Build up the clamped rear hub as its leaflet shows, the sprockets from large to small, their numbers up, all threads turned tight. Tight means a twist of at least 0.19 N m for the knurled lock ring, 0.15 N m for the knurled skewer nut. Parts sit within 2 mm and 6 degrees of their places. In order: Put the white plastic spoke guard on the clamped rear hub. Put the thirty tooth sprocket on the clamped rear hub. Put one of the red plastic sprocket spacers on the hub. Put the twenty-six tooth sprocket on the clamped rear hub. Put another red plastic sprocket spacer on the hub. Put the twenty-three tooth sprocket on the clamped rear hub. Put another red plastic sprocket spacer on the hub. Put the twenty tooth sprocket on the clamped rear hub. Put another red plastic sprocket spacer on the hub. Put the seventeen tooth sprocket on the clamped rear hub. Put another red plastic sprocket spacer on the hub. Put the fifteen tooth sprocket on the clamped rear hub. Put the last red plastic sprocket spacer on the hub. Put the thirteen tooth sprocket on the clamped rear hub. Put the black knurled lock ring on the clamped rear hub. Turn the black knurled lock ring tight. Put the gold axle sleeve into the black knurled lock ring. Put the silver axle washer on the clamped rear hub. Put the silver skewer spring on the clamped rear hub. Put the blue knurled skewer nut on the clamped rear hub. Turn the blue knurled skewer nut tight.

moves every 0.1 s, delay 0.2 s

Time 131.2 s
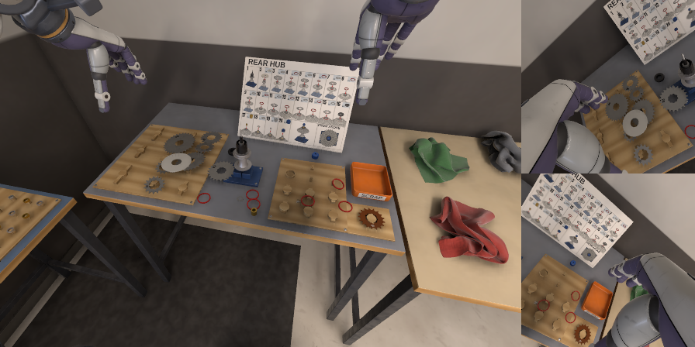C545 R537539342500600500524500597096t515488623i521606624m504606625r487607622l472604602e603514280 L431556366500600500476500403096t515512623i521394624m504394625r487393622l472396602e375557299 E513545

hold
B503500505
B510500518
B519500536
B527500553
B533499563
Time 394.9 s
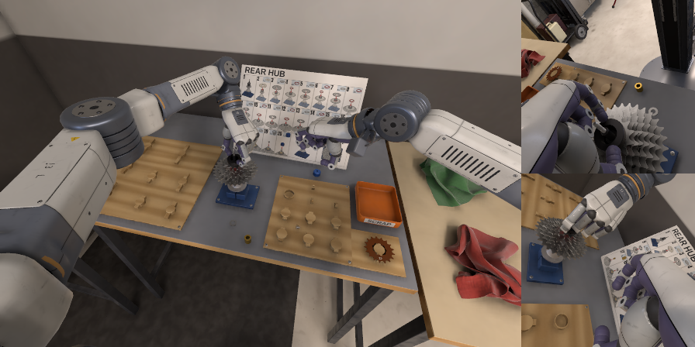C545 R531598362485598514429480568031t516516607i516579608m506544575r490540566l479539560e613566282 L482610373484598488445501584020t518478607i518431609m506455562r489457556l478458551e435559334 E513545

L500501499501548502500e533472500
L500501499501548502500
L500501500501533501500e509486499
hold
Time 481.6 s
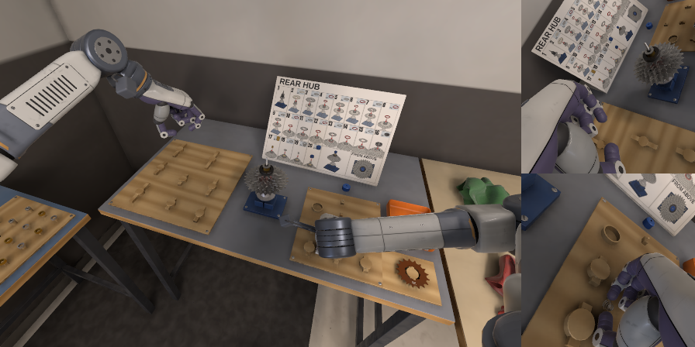C543 R541648339500600500540500592007t517531606i518562608m506543575r490540566l479539560e611580304 L452583376500600500414500449016t517475606i517431608m506457574r490460566l479461560e400554294 E483543

Rt500497500i500499499
Rt500500499i500498498m500500498r500500498l500500498
Rm500500497r500500497
Rt500502499i500498499m500500497l501500497
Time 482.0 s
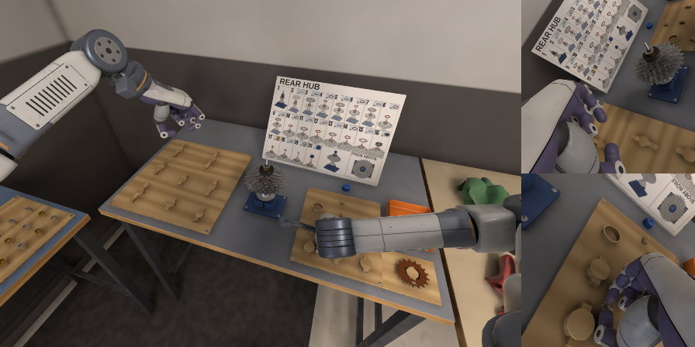C543 R541648339500600500540500592001t517534607i518557609m506543575r490540566l479539560e611580304 L452583376500600500414500449016t517475606i517431608m506457574r490460566l479461560e400554294 E483543

Rm500500497r500500497
Rt500501500i500498500m500500497l501501498
Rr500501498l500501498
Rt500501500m500500498
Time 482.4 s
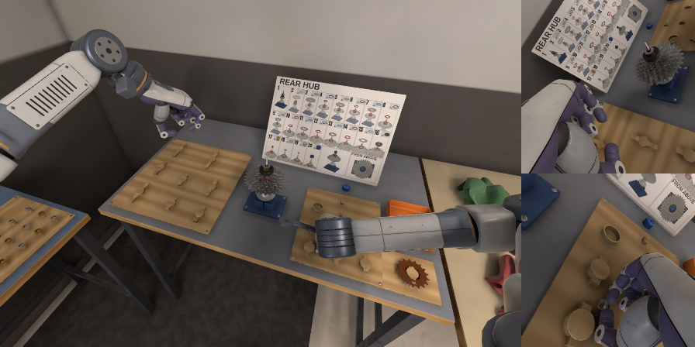C543 R541648339500600500540500592000t517535605i519555607m507543571r490540563l479539557e611580304 L452583376500600500414500449016t517475606i517431608m506457574r490460566l479461560e400554294 E483543

Rt500502500i500499500
hold
Ri500499500
hold
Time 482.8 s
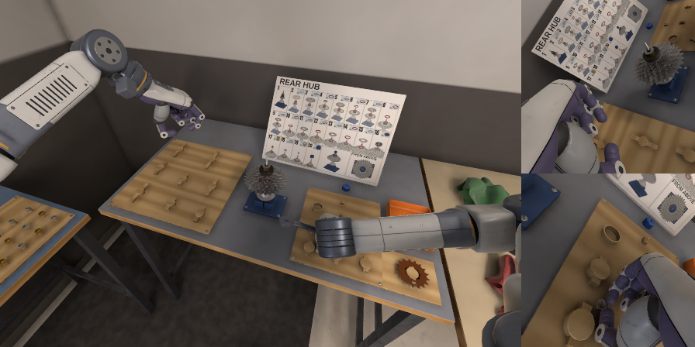C543 R541648339500600500540500592000t517535606i519554607m507543568r490541561l479540555e611580304 L452583376500600500414500449016t517475606i517431608m506457574r490460566l479461560e400554294 E483543

Rt500500499
Rt500498500i500502500
Rt500496501i499504500
Rt500493501i499509500m500500501r500500501l500500501
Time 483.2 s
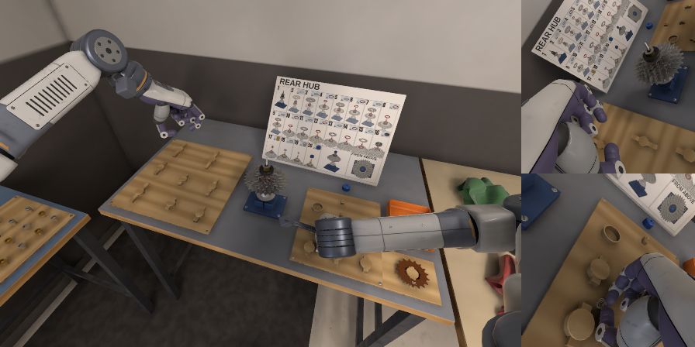C543 R541648339500600500540500592000t517536606i519554607m507543568r490541561l479540555e611580304 L452583376500600500414500449016t517475606i517431608m506457574r490460566l479461560e400554294 E483543

Rt500496500m500500502r500500502l500500502
Rm500499503r500499503l500499503
Rm500500504r500499503
Ri500501500m500500504r500500502l501499502
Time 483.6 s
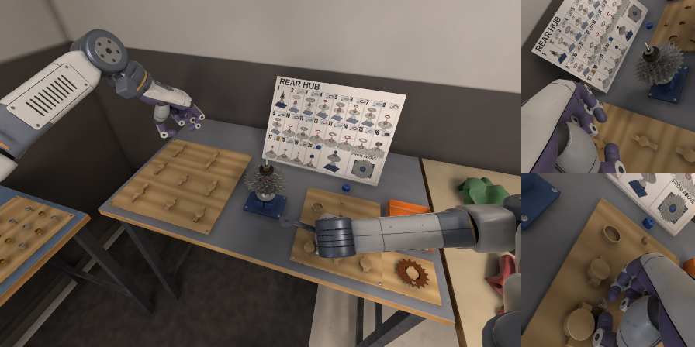C543 R541648339500600500540500592008t517530606i518562607m507543569r490541562l478540556e611580304 L452583376500600500414500449016t517475606i517431608m506457574r490460566l479461560e400554294 E483543

Ri500501501r500500502
hold
Rl500500501
hold
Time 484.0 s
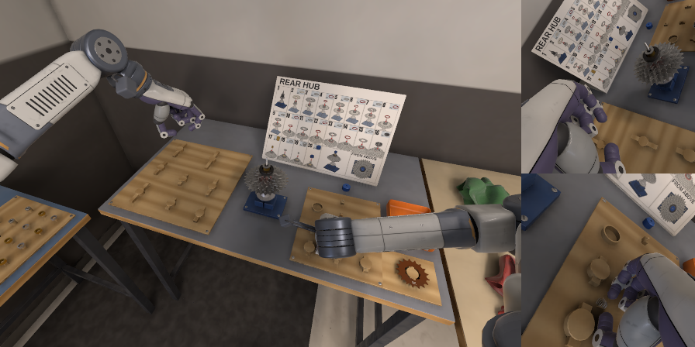C543 R541648339500600500540500592008t517530606i518564608m507543574r490540566l479539559e611580304 L452583376500600500414500449016t517475606i517431608m506457574r490460566l479461560e400554294 E483543

hold
R500493500e501494502
R499482499
R498468496
R497459492
R497467492
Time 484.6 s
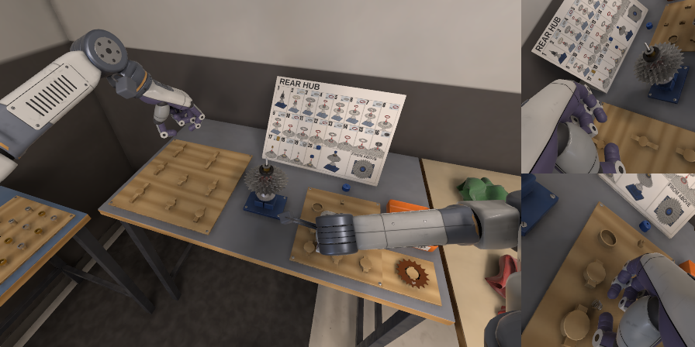C543 R541644338500600500540500592009t517530606i518564608m507543574r490540566l479539560e612578305 L452583376500600500414500449016t517475606i517431608m506457574r490460566l479461560e400554294 E483543

R498484495
hold
hold
hold
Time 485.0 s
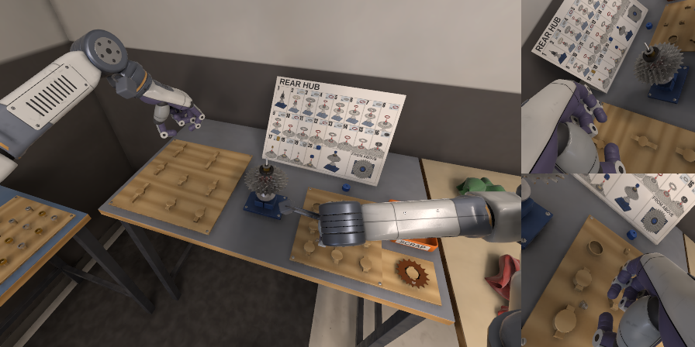C543 R540633336500600500540500592009t517530606i518564608m507543574r490540566l479539560e612575305 L452583376500600500414500449016t517475606i517431608m506457574r490460566l479461560e400554294 E483543

hold
R494500505500488500500
R489500510500476500500
R488500512500470500500
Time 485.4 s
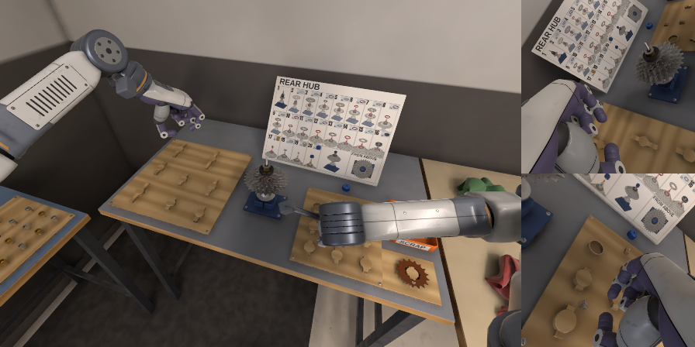C543 R540633336500600500539500592009t517530606i518564608m507543574r490540566l479539560e612575305 L452583376500600500414500449016t517475606i517431608m506457574r490460566l479461560e400554294 E483543

R490500511500470500500
R492500509500470501500
R495499507500470501500e514483486
R498499504500470501500
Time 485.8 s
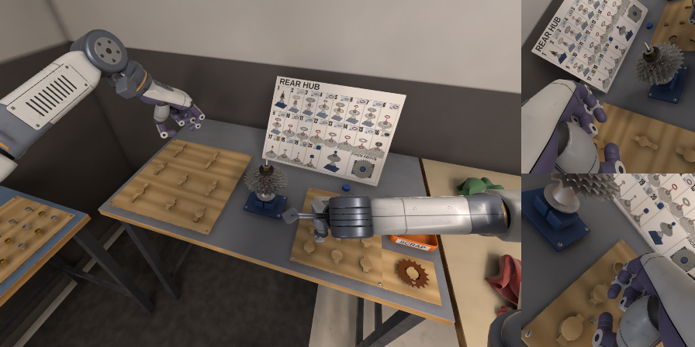C543 R535633341500600500500500600009t517530606i518564608m507543574r490540566l479539560e616572302 L452583376500600500414500449016t517475606i517431608m506457574r490460566l479461560e400554294 E483543

R501499502500469500500
R504500500500470500500
R506500499500470501500
R509501497500470501500
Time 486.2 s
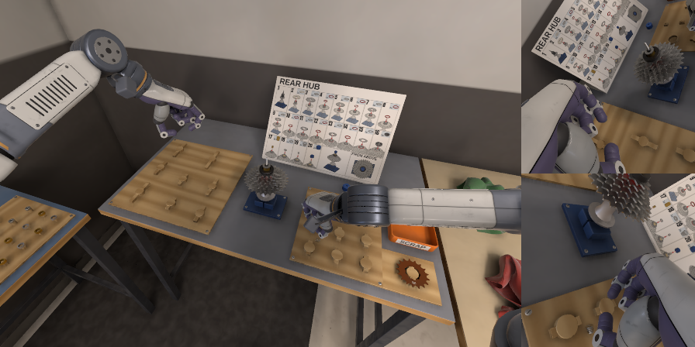C543 R534633342501600499458501591009t517530606i518564608m507543574r490540566l479539560e622565296 L452583376500600500414500449016t517475606i517431608m506457574r490460566l479461560e400554294 E483543

R512501495500470500500
R515500493500469500500
R515500492500472500500
R510500495501481501500
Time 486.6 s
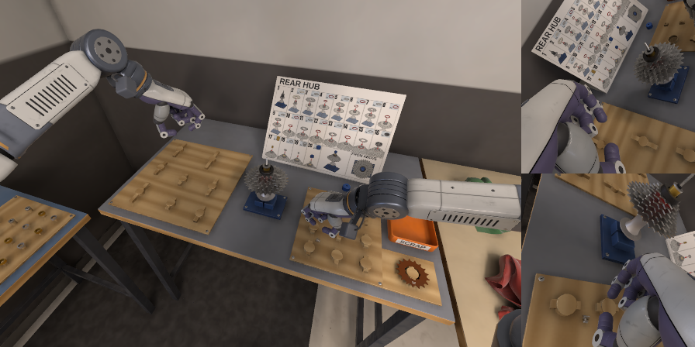C543 R538633340500600499425501566009t517530606i518564608m507543574r490540566l479539560e626561289 L452583376500600500414500449016t517475606i517431608m506457574r490460566l479461560e400554294 E483543

R504500497
R501500499500498500500
hold
hold
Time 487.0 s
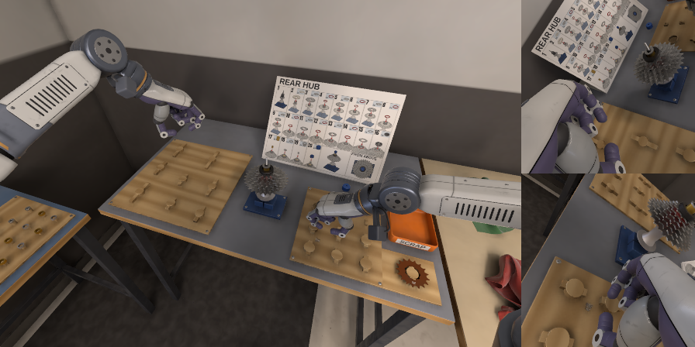C543 R542633339500600500413499549009t517530606i518564608m507543574r490540566l479539560e628558285 L452583376500600500414500449016t517475606i517431608m506457574r490460566l479461560e400554294 E483543

R496515502
R493529504500501500500
R492532504
R495525503
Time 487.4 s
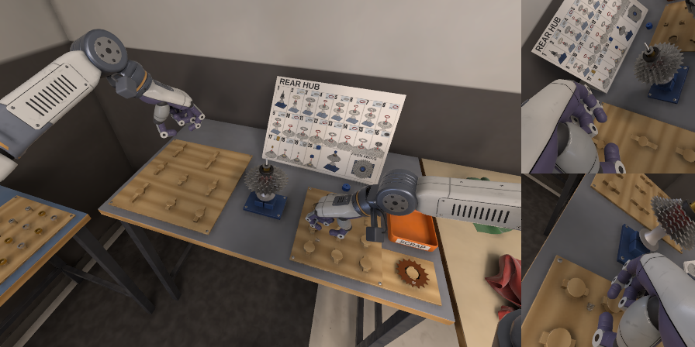C543 R541637339500600500412500548009t517530606i518564608m507543574r490540566l479539560e628559286 L452583376500600500414500449016t517475606i517431608m506457574r490460566l479461560e400554294 E483543

R498517501
R499513500
R500508500
R500505500
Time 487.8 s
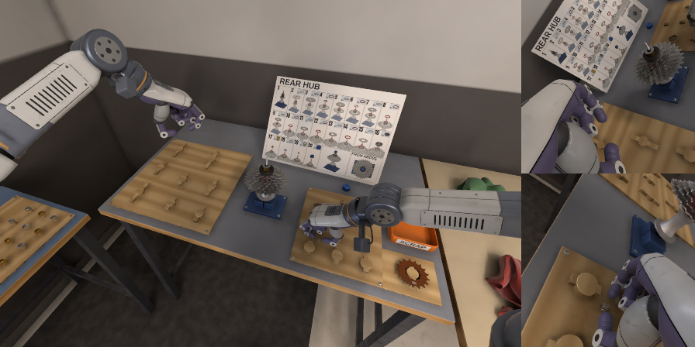C543 R539646340500600500413500549009t517530606i518564608m507543574r490540566l479539560e625564291 L452583376500600500414499449016t517475606i517431608m506457574r490460566l479461560e400554294 E483543

hold
R500501500
hold
hold
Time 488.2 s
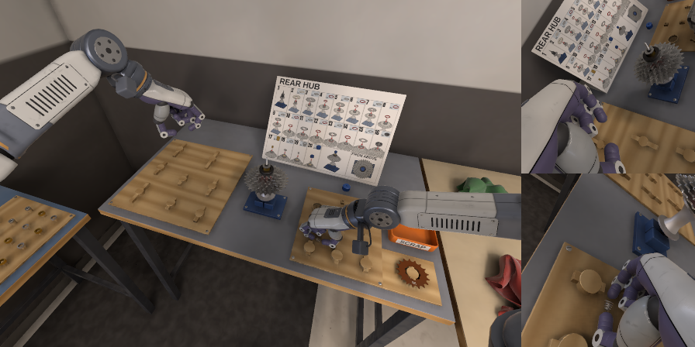C543 R539648340500600500413500549009t517530606i518564608m507543574r490540566l479539560e624564292 L452583376500600500414500449016t517475606i517431608m506457574r490460566l479461560e400554294 E483543

Rt500504501i500495500
hold
Ri500495500
Rt501502500i501495500
Rt500502500i501495500
Rt500498500i501494500
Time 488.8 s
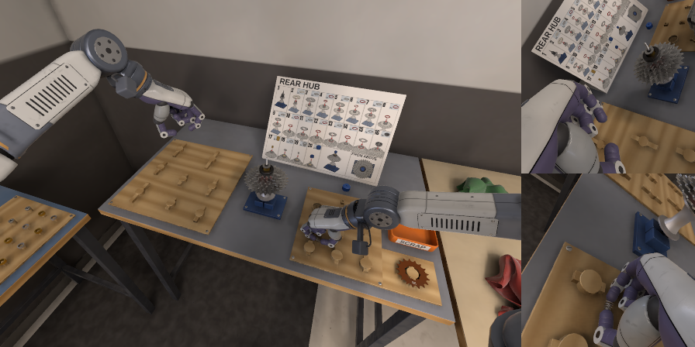C543 R539648340500600500413500549003t517534607i518560608m507543574r490540566l479539560e624564292 L452583376500600500414500449016t517475606i517431608m506457574r490460566l479461560e400554294 E483543

Rt500500498i500498498l500500499
Rm500500498r500500498l500500498
Rt500505498i500498498m500500497r500500497l501500497
Ri500498500m500500497r500500497
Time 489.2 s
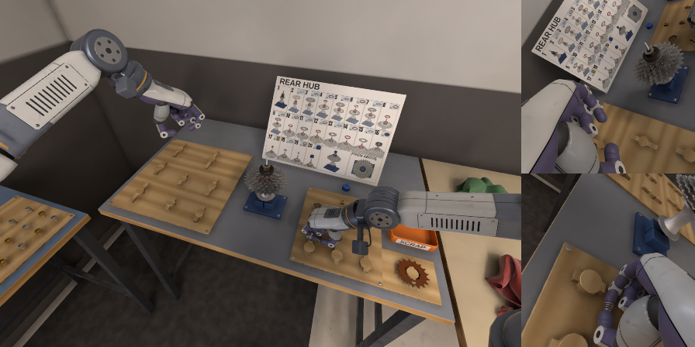C543 R539648340500600500413500549001t517533607i519555608m507543574r490540566l479539559e624564292 L452583376500600500414500449016t517475606i517431608m506457574r490460566l479461560e400554294 E483543

Rt500503500m500500497r500500497l501501498
Rr500501498
Ri501497498m500501498l500501499
Rt501502499
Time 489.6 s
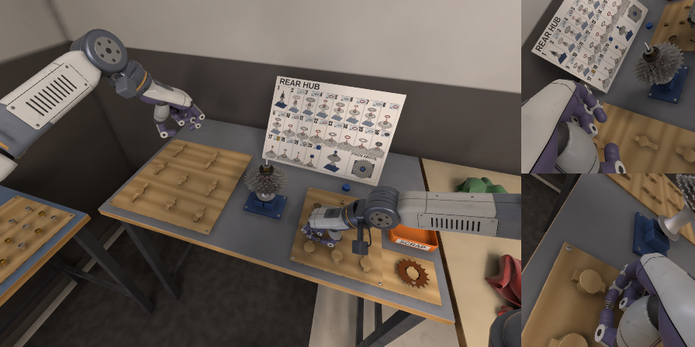C543 R539648340500600500413500549000t517535606i519556608m507543571r490540563l479539557e624564292 L452583376500600500414500449016t517475606i517431608m506457574r490460566l479461560e400554294 E483543

hold
hold
R505500499500498500500
R511499497500496500500
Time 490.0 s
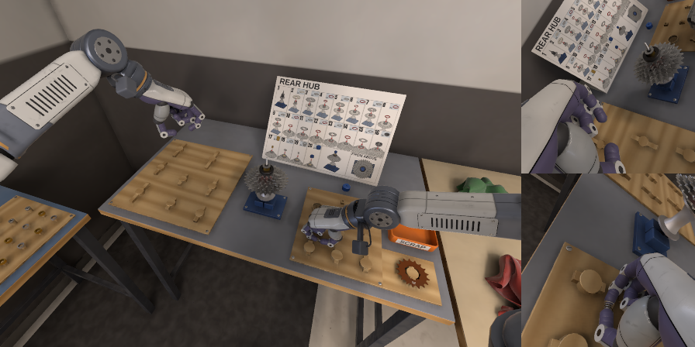C543 R539648340500600500413500549000t518534606i519556608m507544569r490541561l479540555e624564292 L452583376500600500414500449016t517475606i517431608m506457574r490460566l479461560e400554294 E483543

R514500497499494500500
R514501497500494500500
R508501498500496500500
R503500499
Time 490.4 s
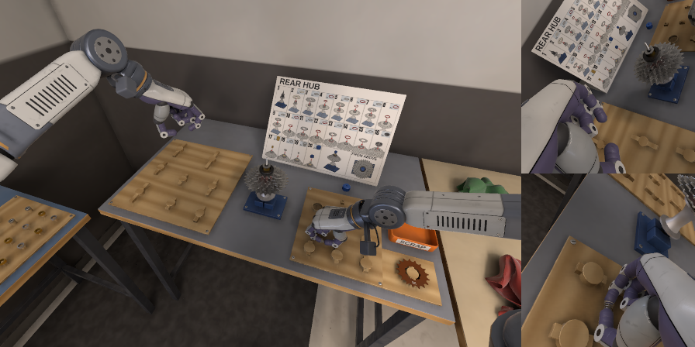C543 R542648339500600500411500546000t518534606i519556608m507544569r490541561l479540555e626563289 L452583376500600500414500449016t517475606i517431608m506457574r490460566l479461560e400554294 E483543

hold
hold
hold
Rt500501500i500499500
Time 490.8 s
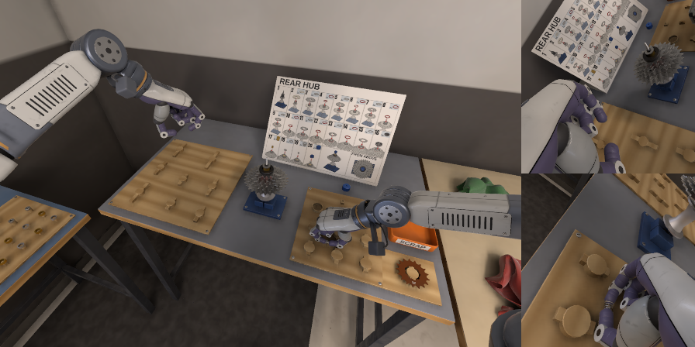C543 R544648339500600500409500542000t518534606i519555608m507544569r490541561l479540555e626562288 L452583376500600500414500449016t517475606i517431608m506457574r490460566l479461560e400554294 E483543

Rt500499500i500499500
Rt500498500i500502500
Rt500496501i500504500
Rt500494501i499509500m500500501r500500501l500500501
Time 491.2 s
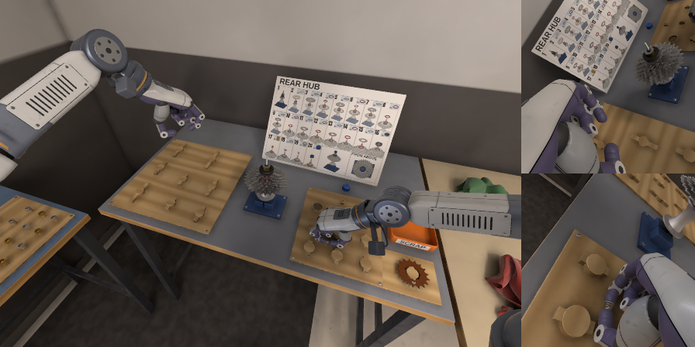C543 R545648339500600500409500542002t518534607i519556608m507544569r490541561l479540555e626562288 L452583376500600500414500449016t517475606i517431608m506457574r490460566l479461560e400554294 E483543

Rt500497500i499507500m500500503r500500502l500500502
Rm500499504r500499503l500499503
Rt500501499m500499504r500500502
Rr500500502
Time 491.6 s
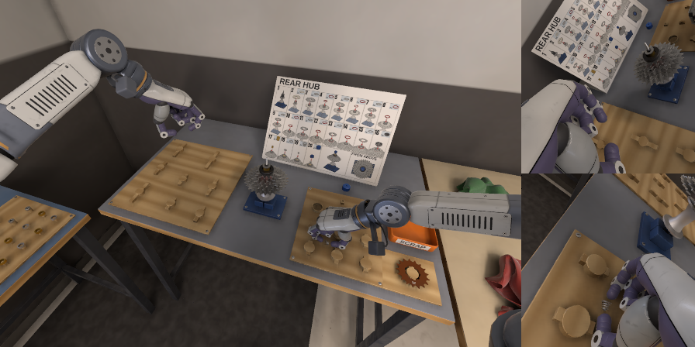C543 R544648339500600500409500542010t518529607i518564608m507544571r490541563l479540557e626562288 L452583376500600500414500449016t517475606i517431608m506457574r490460566l479461560e400554294 E483543

Rr500500502l500500501
hold
hold
R500491500
R500483499500501500500
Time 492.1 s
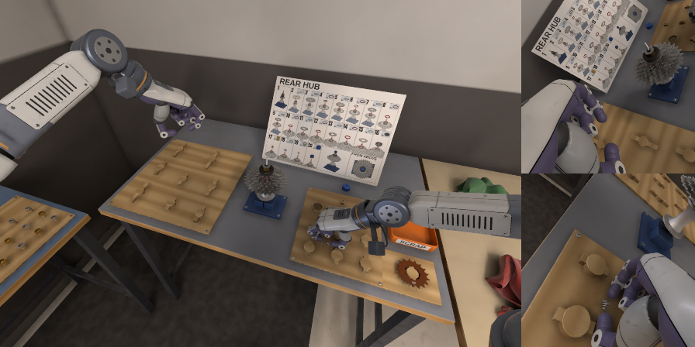C543 R544648339500600500409500542009t518529606i518564608m507543574r490540566l478539559e626562288 L452583376500600500414500449016t517475606i517431608m506457574r490460566l479461560e400554294 E483543

R500481499500507499500
R500485498500515498500
R500488498501523498500
R499491498501527498500
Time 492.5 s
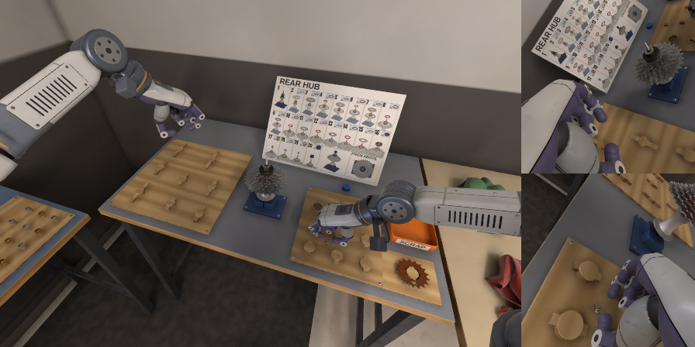C543 R544642338501600500412501547009t518529606i518564608m507543574r490540566l478539559e627560287 L452583376500600500414500449016t517475606i517431608m506457574r490460566l479461560e400554294 E483543

R499493499501530498500
R499493499501532497500
R499492499502533497500
R498492499502533498500e490508517
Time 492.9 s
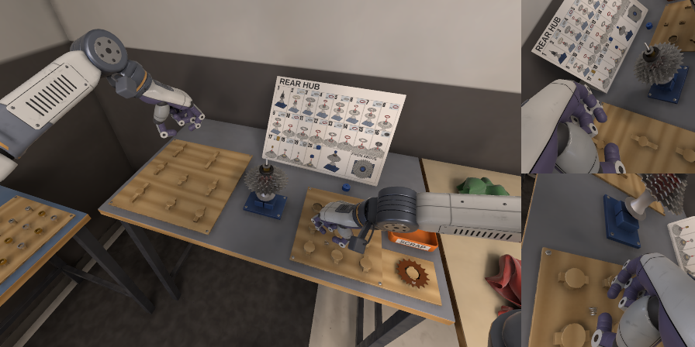C543 R544639338504600500431503573009t518529606i518564608m507543574r490540566l478539559e628560285 L452583376500600500414500449016t517475606i517431608m506457574r490460566l479461560e400554294 E483543

R499493499502532498500
R499494499501532497500
R499495498501532497500
R498495497501533497500
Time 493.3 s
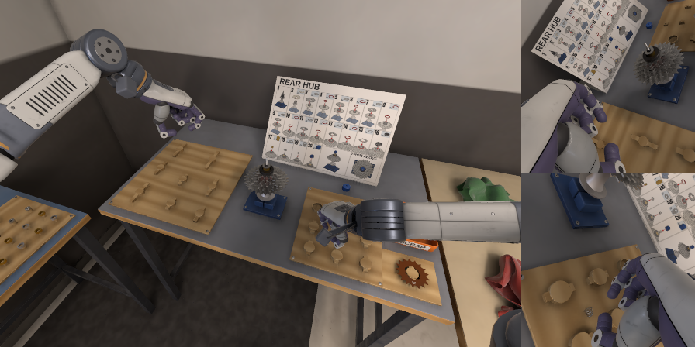C543 R544636337507600500470502595009t518529606i518564608m507543574r490540566l478539559e625563291 L452583376500600500414500449016t517475606i517431608m506457574r490460566l479461560e400554294 E483543

R498495496501533497500
R498496493500532497500e472517530
R499497494500522497500
R499499497500511498500
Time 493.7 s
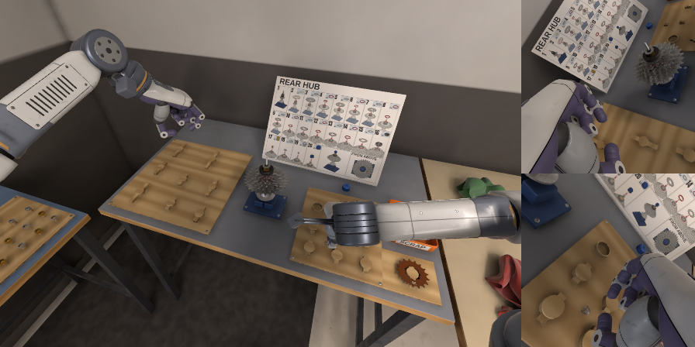C543 R544634336510600498515500599009t518529606i518564608m507543574r490540566l478539559e617570301 L452583376500600500414499449016t517475606i517431608m506457574r490460566l479461560e400554294 E483543

hold
hold
hold
hold
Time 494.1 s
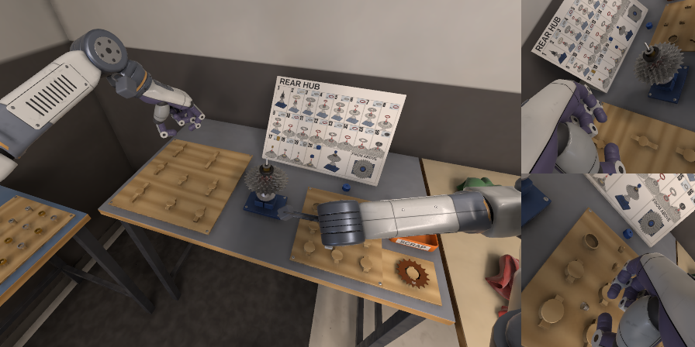C543 R544633334512599496535499594009t518529606i518564608m507543574r490540566l478539559e612573307 L452583376500600500414500449016t517475606i517431608m506457574r490460566l479461560e400554294 E483543

hold
hold
R500501500
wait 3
R501515504499499500500
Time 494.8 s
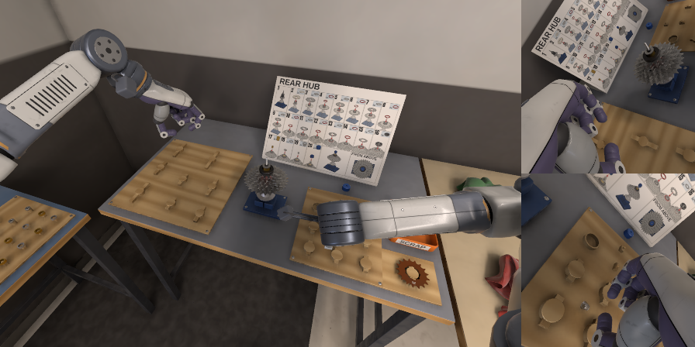C543 R543633334512599496535500594009t518529606i518564608m507543574r490540566l478539559e611573307 L452583376500600500414500449016t517475606i517431608m506457574r490460566l479461560e400554294 E483543

R502529507499498500500
R502532507
R501524504500498501500
R500517502
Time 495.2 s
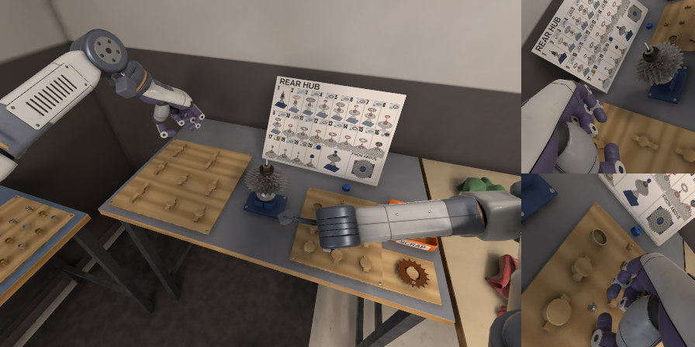C543 R544639336512599495534500594009t518529606i518564608m507543574r490540566l478539559e611575307 L452583376500600500414500449016t517475606i517431608m506457574r490460566l479461560e400554294 E483543

R501513500
R500508500
R500505500
hold
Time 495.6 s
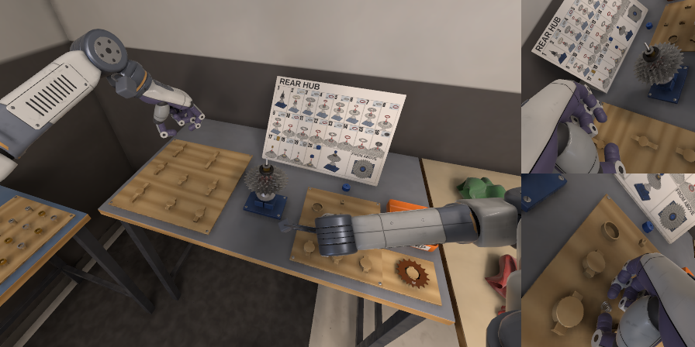C543 R544647337511599495532501595009t518529606i518564608m507543574r490540566l478539559e611577306 L452583376500600500414500449016t517475606i517431608m506457574r490460566l479461560e400554294 E483543

R500501500
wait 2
Rt500505500i500495500
R501500500
Ri501495500
